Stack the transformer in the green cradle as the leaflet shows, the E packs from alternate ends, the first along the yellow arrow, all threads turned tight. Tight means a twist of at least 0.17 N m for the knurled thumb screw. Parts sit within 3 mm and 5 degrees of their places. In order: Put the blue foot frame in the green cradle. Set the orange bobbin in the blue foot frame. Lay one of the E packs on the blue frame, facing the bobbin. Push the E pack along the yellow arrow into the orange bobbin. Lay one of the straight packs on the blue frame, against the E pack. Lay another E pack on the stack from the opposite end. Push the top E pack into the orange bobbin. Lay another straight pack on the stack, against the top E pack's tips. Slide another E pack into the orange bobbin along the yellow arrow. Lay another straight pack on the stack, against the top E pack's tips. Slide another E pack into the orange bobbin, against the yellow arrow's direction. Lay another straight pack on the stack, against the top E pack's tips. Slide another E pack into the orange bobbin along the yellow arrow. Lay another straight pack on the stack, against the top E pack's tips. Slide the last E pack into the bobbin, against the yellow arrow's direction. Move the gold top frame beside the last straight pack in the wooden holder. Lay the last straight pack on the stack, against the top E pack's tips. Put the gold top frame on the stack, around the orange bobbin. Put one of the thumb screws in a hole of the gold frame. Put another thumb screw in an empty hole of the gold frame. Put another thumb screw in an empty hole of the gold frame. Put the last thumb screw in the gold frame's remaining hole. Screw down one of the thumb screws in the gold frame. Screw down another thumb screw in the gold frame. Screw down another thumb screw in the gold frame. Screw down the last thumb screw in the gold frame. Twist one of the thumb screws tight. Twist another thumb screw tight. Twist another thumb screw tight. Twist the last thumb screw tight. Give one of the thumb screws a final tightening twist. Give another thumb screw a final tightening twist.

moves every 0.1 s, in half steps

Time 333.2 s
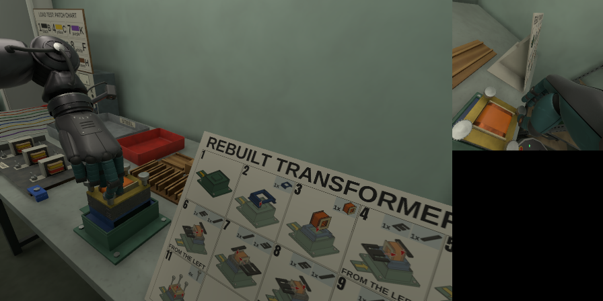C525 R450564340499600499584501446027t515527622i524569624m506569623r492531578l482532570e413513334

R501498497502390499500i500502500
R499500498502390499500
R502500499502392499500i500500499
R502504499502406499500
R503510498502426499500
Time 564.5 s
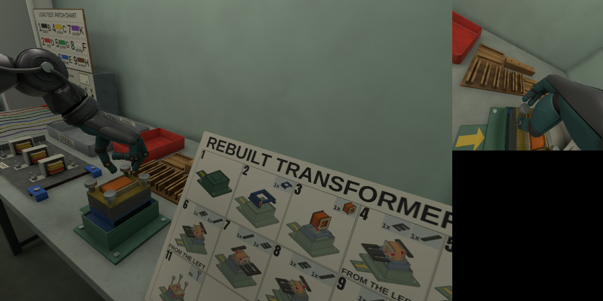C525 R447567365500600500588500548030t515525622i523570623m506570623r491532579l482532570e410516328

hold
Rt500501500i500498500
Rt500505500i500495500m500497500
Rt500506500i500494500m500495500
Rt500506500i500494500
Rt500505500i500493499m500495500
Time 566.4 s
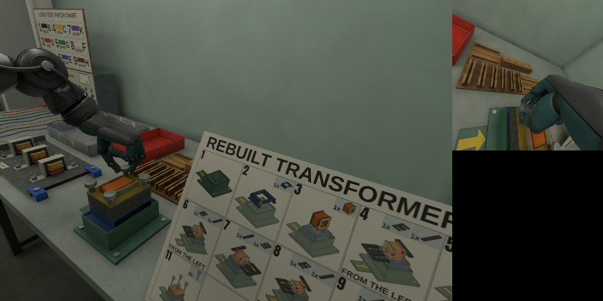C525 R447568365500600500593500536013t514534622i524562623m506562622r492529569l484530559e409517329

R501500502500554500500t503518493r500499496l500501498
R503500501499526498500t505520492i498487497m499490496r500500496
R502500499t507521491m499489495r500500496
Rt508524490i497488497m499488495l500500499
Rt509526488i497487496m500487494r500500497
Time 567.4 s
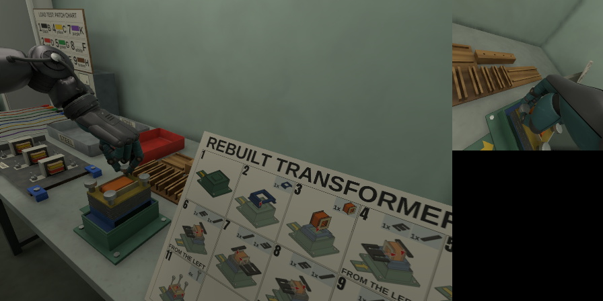C525 R447568366500600500600500501012t512534621i525561623m507562622r492528564l483531556e406517339

hold
Rt510525489
Rt505512496i498494499m499494498r500500499
Rt499500500i500501500m500501500r500500501
Rt500499500r499500500
Ri500501500r500500499
Rt501500500m500501500r500500499
Rt501499500i500501500
R500500500t501495500i499505501m500505500r500500501l500500502
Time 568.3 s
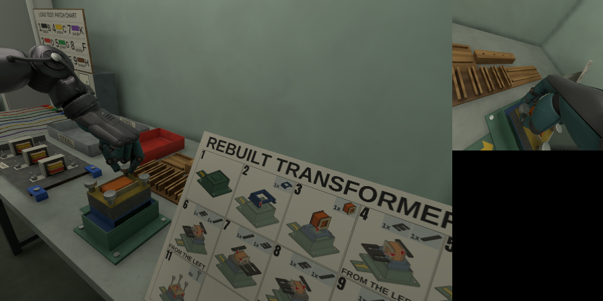C525 R447568365500600500600500500018t512531622i525563623m507565623r492528565l483531556e407517340

Rt502491499i500511500m500508500r500500503l500499505
Rt502493500i499510500m500506500r499502507l499501507
Rt502497500i499504499m499502500r499502507l499501510
Ri499499499r499501505
Ri499497499r500501503l500501505
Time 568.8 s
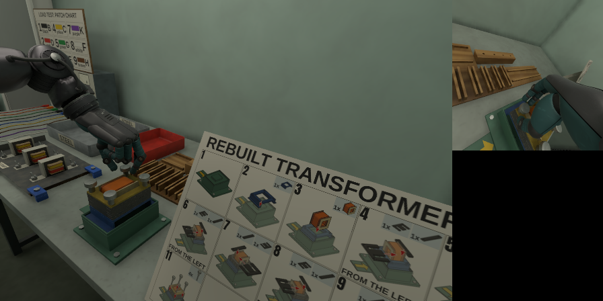C525 R447568365500600500600500500031t515525622i524571623m506571623r491530574l482531567e406517340

Rr500501503
Ri500499500r500501503l501501502
Rr500501503l500501502
Rl500501502
Rl500500503
Rt500503500i500497500m500497500
Rt500504500i500495500m500496500
Rt500504500m500496500
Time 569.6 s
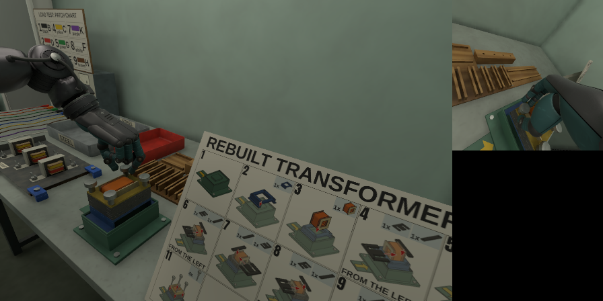C525 R447568365500600500600500500024t515528622i524567623m506568623r492532578l482532571e406517340

Rt500504500i500495500m500496500
Rt500504500i500495499m500496500
Rt500504500i500495499m500496500
Rt500504500i499500500m500496500
Rt500501500i500501500m500495500
Rt501506498i499497500m500497499l501500499
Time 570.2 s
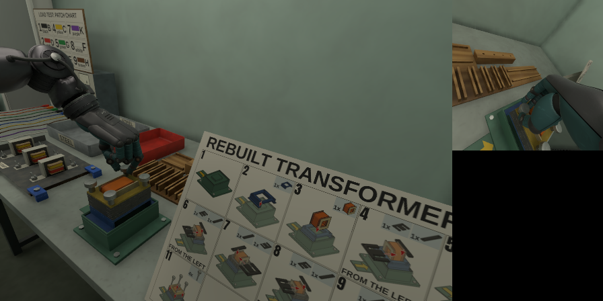C525 R447568365500600500600500500017t515532622i524565623m506563624r492532578l482532571e406517340

Rt502515494i499491498m500493497r500499496l501500497
Rt502518493i498489498m500492496l502499496
Rr500499496l502499496
Rt502517493i498489497m500490496r500499496l502499496
Rr500499496l501499496
Rr500499496l501499496
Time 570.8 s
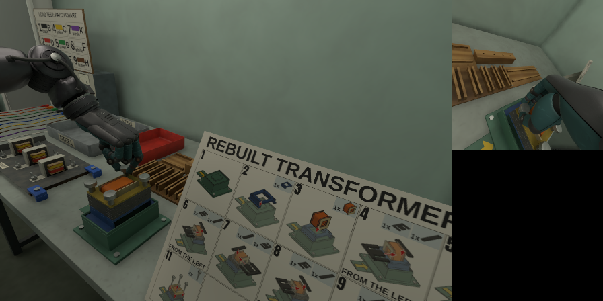C525 R447568365500600500600500500013t515534621i524563623m507562623r492530572l483530563e406517340

Rm499491496r500499496l501499496
Rr500499496l501500497
R501500502500518500500
R501500502500546500500t502517494r500499496l500501498
R503500501500544500500
R502500499498522501500t504517494m500490496r500500496l500501498
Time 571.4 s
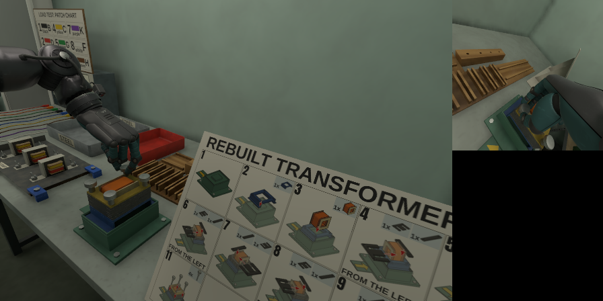C525 R447568366500600500597500477013t512534621i524562623m506562623r492528567l483530559e407517346

Rt506519493r500500496
Rt507521491i498489497m500488495
Rt507525489i498487497m499486494
R502500499500518500500t507525489r500500498
R502500499500546500500
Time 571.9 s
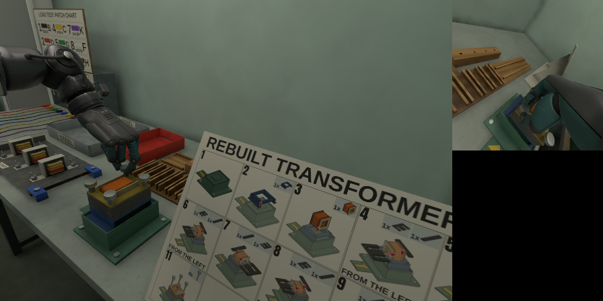C525 R447568366500600500595500469012t512534621i524561623m506562623r492528565l483531557e407517348

R500500500500544500500t508525489
R499500498500522500500
Rt513525489i498490497m499484493
hold
Rt513524489i498491497
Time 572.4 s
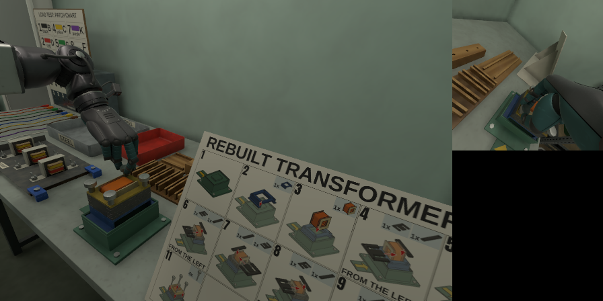C525 R447568366500600500587500451012t510534621i525560622m508563623r492528564l483531557e409517354

Rt506512496i498496499m498493497r500500499
Rt498500500i499500500m499500500r500500501
Rm499501500r499500500
Rt499499500i499500500m500501500r500500499
Rt500499500i499500500m500501500r500500499
Rt501498500i500501500m500502500
Rt501495500i500505501m499505500r500500501l500500501
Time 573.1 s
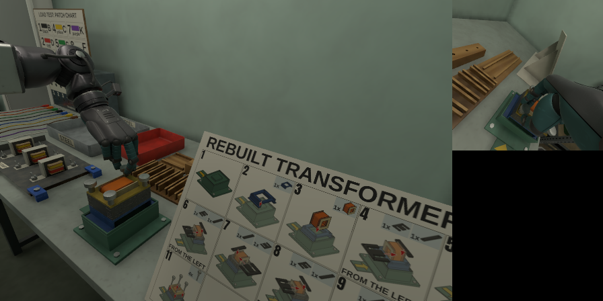C525 R447568366500600500587500450018t509532621i524563623m508566623r493528565l483531557e409517354

Rt503493500i500511500m499509499r500500503l500500506
Rt504494500i500511499m499509499r499502509l500500505
Rt504496500i500505499m498508499l500501509
Rt503499500i500499499m498505500r499501505l499501506
Rm499501500r500501503l500501504
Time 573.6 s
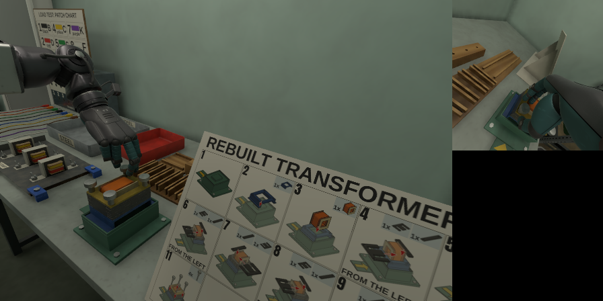C525 R447568366500600500587500450033t514525621i524572623m506576622r492530574l482531566e409517354

Rm500496501r500501503l500501502
Rt501500500m501494500r500501503l500501502
Rl500501502
Rm500496500l500500504
Rt501499500i500501500m500500501l500500503
Rt500502500i500498500m500498500
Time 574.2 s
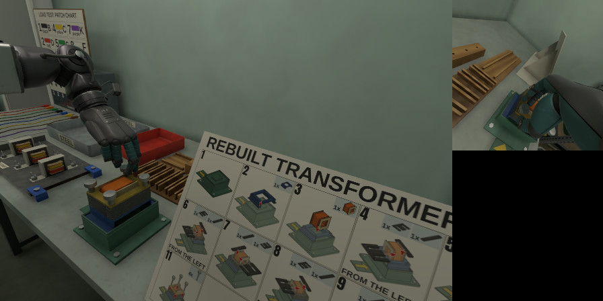C525 R447567366500600500587500450030t515525621i524571623m506570623r492531578l482532570e409517354

Rt500504500i500496500m500496500
Rm500495500
Rt500504500i500496500
Rt500503500i500496500m500496500
Rt500503500i500496500m500496500
